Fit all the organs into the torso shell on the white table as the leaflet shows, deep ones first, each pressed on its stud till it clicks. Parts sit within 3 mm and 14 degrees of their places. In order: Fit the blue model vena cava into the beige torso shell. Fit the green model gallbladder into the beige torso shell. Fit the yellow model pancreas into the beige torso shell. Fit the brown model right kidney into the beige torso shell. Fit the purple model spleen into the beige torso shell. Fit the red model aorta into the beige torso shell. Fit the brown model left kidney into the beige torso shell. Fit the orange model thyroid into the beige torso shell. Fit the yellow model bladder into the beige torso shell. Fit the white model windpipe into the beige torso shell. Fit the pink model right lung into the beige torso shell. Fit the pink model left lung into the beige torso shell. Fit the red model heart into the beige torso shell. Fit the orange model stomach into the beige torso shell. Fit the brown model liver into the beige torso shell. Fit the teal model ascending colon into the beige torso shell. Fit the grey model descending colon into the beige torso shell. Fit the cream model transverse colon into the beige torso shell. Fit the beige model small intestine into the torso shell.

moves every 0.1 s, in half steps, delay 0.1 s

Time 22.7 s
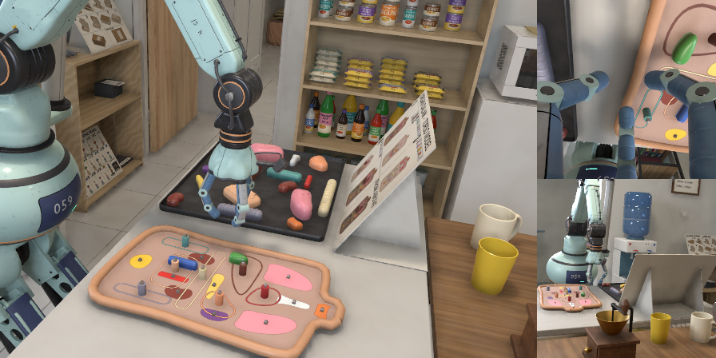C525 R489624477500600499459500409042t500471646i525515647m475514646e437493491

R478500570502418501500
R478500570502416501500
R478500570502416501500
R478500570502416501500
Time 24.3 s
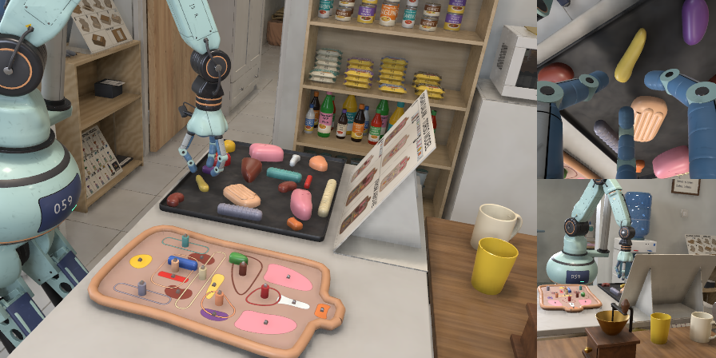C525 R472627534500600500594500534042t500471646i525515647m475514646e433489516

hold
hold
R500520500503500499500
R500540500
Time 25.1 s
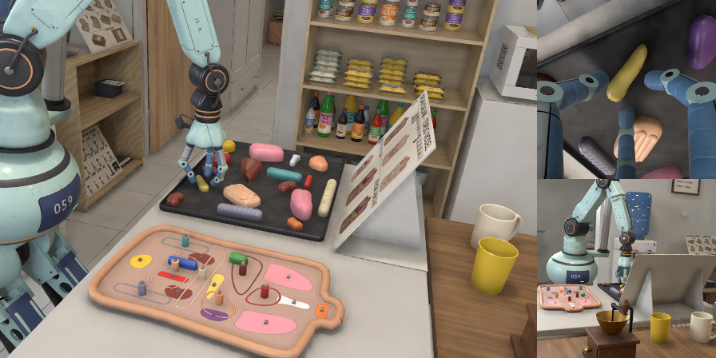C525 R471636535500600501591500540042t500471646i525515647m475514646e439495518

R501510498
hold
hold
Rt500505500i496497500m504498500
hold
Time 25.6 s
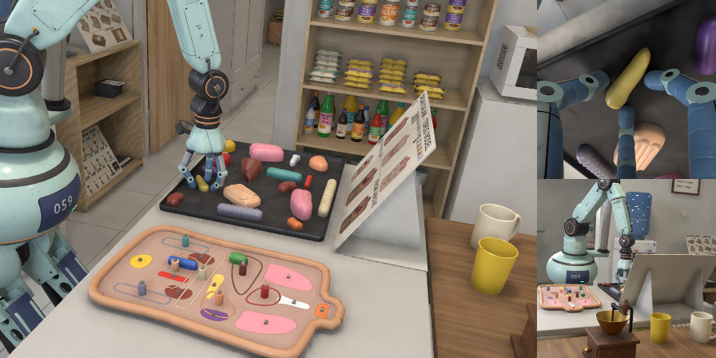C525 R471638535500600501591500540041t500471646i525515647m475514646e441496519

Ri496497500m504498500
Rt500505500i496498500m504498500
Ri496498500m504498500
Rt500505500i495498500m504497500
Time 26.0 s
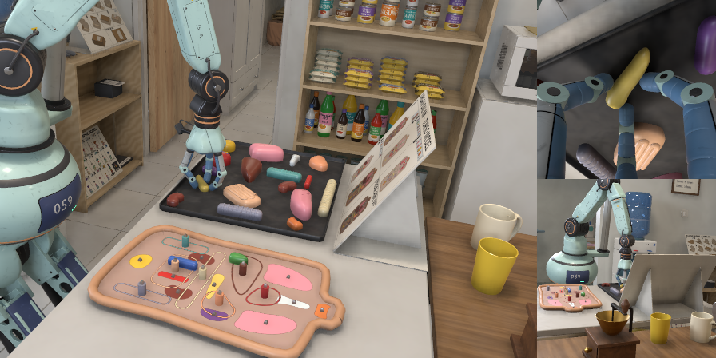C525 R471638535500600501591499540031t500477646i521512647m479512646e441496519

Rt500499500i495497500m500499500
Rt500502499i498498499m503498499
Rt500506498i495496497m507495497
Rt500509497i495496496m509494496
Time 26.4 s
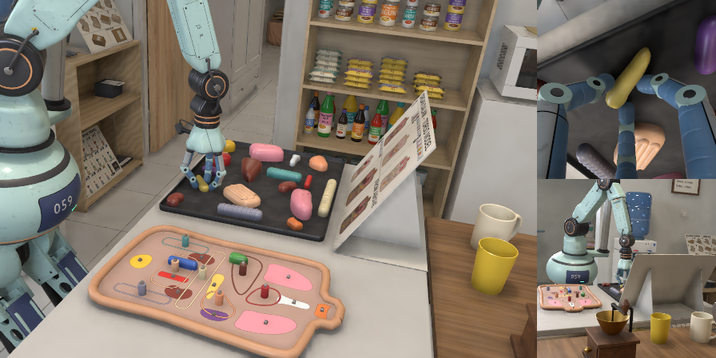C525 R471638535500600501591499540026t500478647i517510647m481511647e441496519

hold
R500498500t500508497i496496498
R501486498500502500500i497496499m506493497
R501470494500508500500i498497499
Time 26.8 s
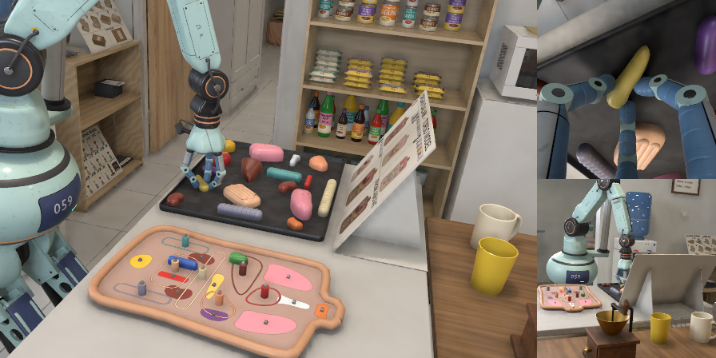C525 R471638535500600501591500540022t500479647i514509645m483512646e440496519

R503454477500526500500
R507444461499544502500m505492497
R508454446499560502500
R511470436500574500500
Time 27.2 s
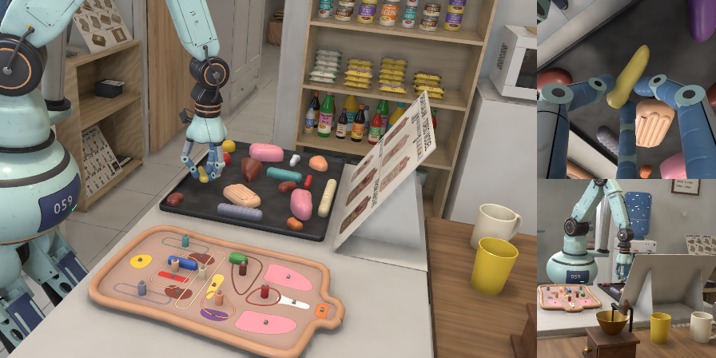C525 R472628529500600501599500516022t500479647i514509645m483511646e433489512

R511486429500580500500
R513496426497584501500i499496500m505492497
R513500426497584501500
R512500425497584501500
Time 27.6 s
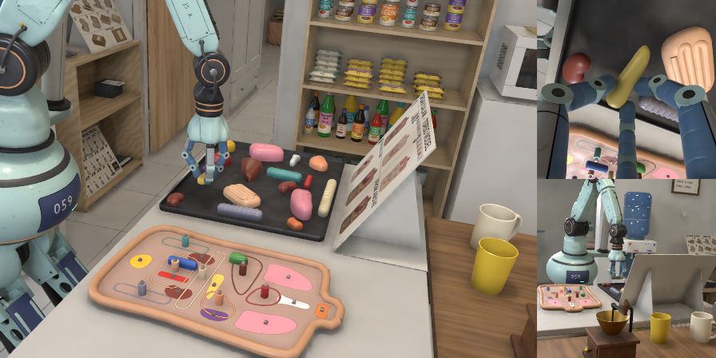C525 R475625513500600501590500456022t500479647i514509646m483511646e432488504

R512500425498584499500
R512500425498584499500
R511500427499584502500
R511500427499582502500i500497499m504491497
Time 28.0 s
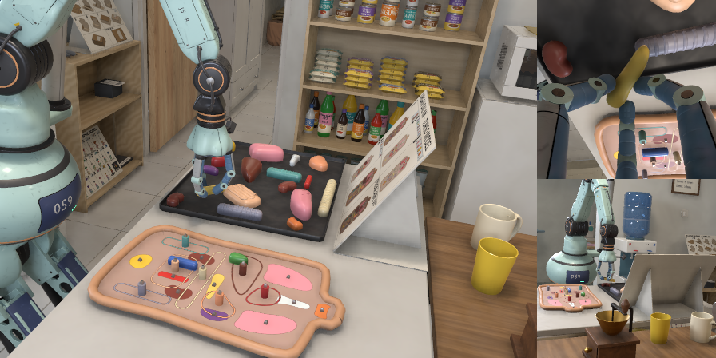C525 R477625498500600501552500414022t500479647i514509646m483511646e432488499

R512502425498584499500
R513502426498584499500
R512500425497584501500
R512500425497584501500
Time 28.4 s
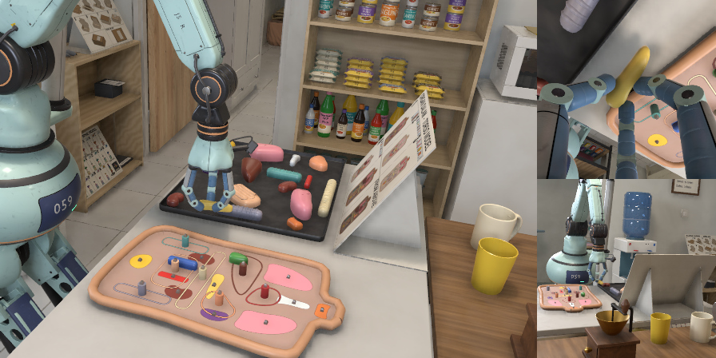C525 R480625480500600501482501402022t500479647i514509646m483510646e434490490

R512500425497584501500
R512500425499584502500
R513502426498584499500
R512504428498584499500
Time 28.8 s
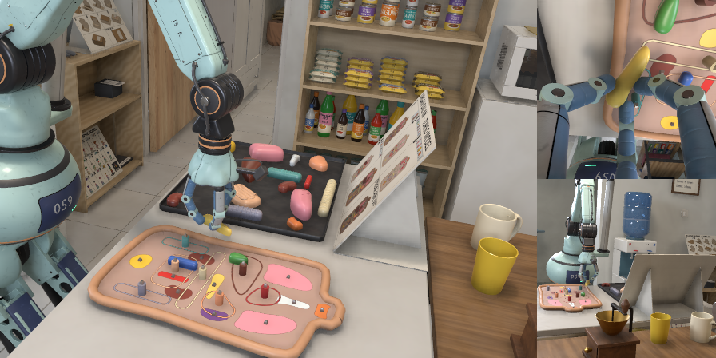C525 R482625465500600501432500427022t500479647i514509646m483510646e435493484

R511508427497584501500
R511510427499582502500t500509496i501496499m505493497
R511510434498576499500
R510512442497566501500
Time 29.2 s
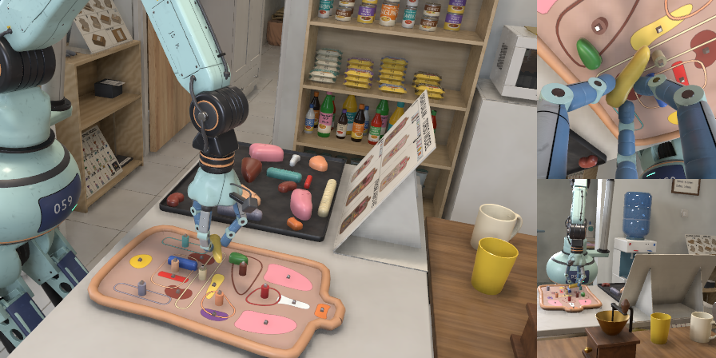C525 R485627449500600501402500482022t500479647i514509646m483510646e437497476

R507510456499548502500
R505506473500530500500
R502502487498516499500
hold
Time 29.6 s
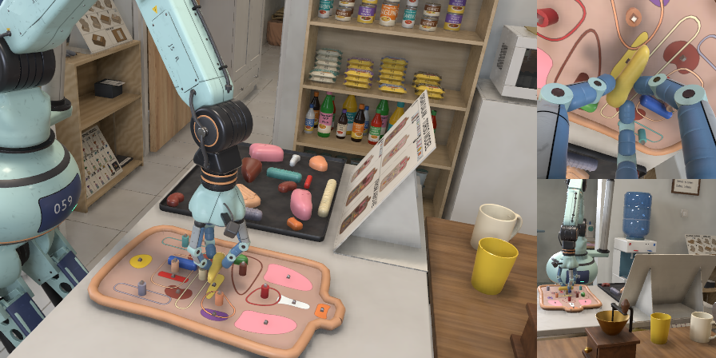C525 R486629439500600501402499521022t500479647i515508645m483510646e439501471

hold
hold
R500510500500502500500
R500518500500504500500
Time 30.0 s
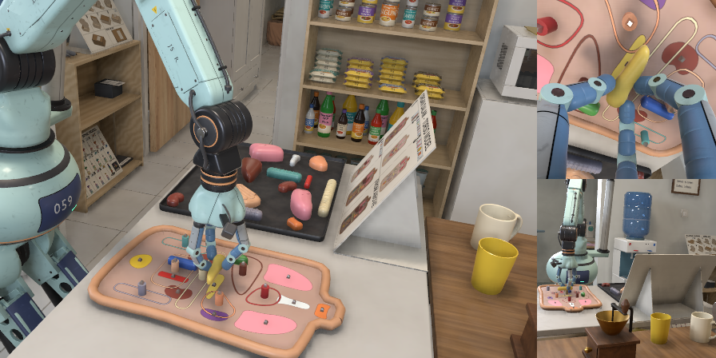C525 R486629439500600500403500523022t500479647i515508645m483510646e438501471

R500524500500504500500
R500528500
R500524500
R500516500
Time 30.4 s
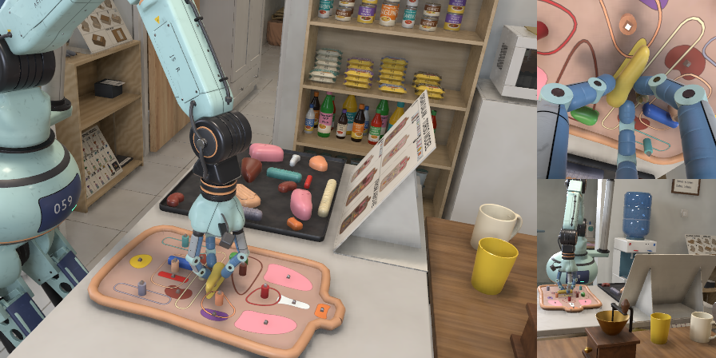C525 R486634439500600500403500525022t500479647i515508645m483510646e441504470

R500514500
R500512500
R499510502
R499510502
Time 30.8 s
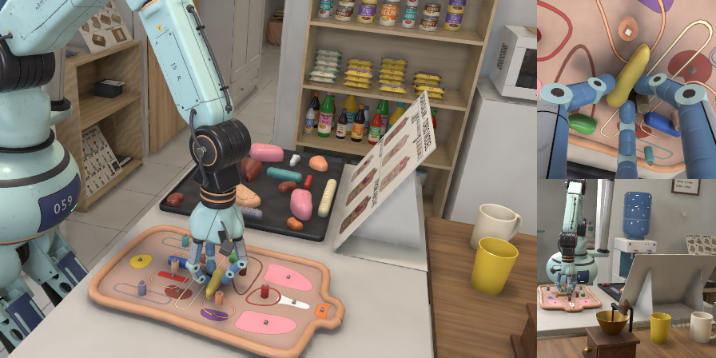C525 R486636438500600500403500525022t500479647i515508645m484511646e442506469

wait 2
R501508503t500507498i500498500m503495498
R501506503t500502499i500499500m501498499
R501494503t500499500i501500500m499500500
R499478502t500497500i503501500m497501500
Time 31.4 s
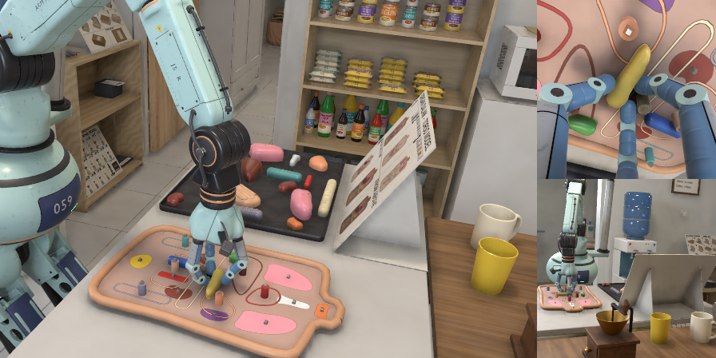C525 R486636438500600500403500525023t500478647i515509645m484511646e442506469

R503454508500496500500t500497500i503501500m496501500
R507442522500490500500t500496500i505503500m495502500
R516452548500480500500t500496500i506504501m494503501
R525470574502470501500t500497500i506504501m495502501
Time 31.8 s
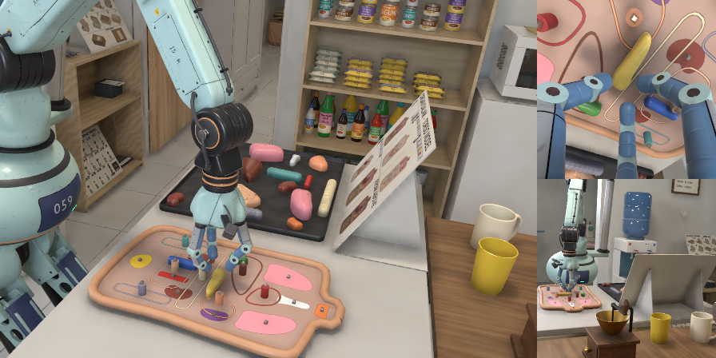C525 R488627442501600500402501520032t500474647i519511645m480513646e438499474

R533486593502460501500
R537496607500454500500m498500500
R540500615500452500500
R539500617500452500500
